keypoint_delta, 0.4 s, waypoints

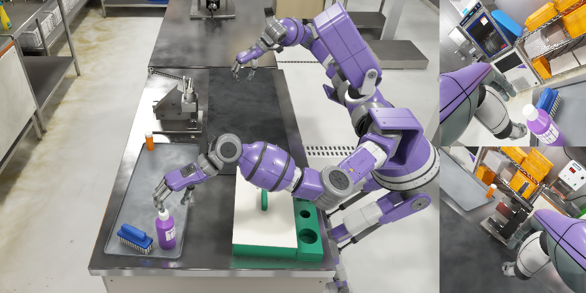R 103 760 1371, -10 100 -2, -98 -10 -17, 24, tips 15 27 124, 21 67 125, 4 67 125, -13 67 121. L -126 766 699, -28 96 -11, 89 30 35, 52, tips 16 -14 124, 21 -80 125, 4 -80 125, -13 -81 122. Base. Camera 958, 0 63 77, 100 0 0

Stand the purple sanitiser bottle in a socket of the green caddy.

R500500500505500501496499499t500500500m500500500 L475529503t500500500i500500500r500500500 B500500500
